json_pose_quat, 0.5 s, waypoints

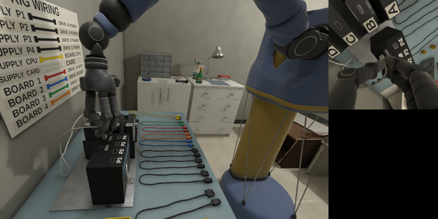R 393 -1050 981, 27 6 -96, 53 83 20, 0, tips 0 -10 176, 15 11 178, -15 7 176. Base. Camera 788 -901 1231, -91 9 -41, 7 100 7
{"arm": {"position": [0.393, -1.050, 0.981], "rotation": [0.122, 0.287, 0.948, 0.067], "gripper": 0.000, "thumb": [0.000, -0.010, 0.176], "index": [0.015, 0.011, 0.178], "middle": [-0.015, 0.007, 0.176]}, "base": [0.000, 0.000, 0.000]}

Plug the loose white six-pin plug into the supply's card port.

{"arm": {"position": [0.393, -1.051, 0.970], "rotation": [0.122, 0.287, 0.948, 0.068], "thumb": [0.000, -0.007, 0.174], "index": [0.015, 0.005, 0.176]}}
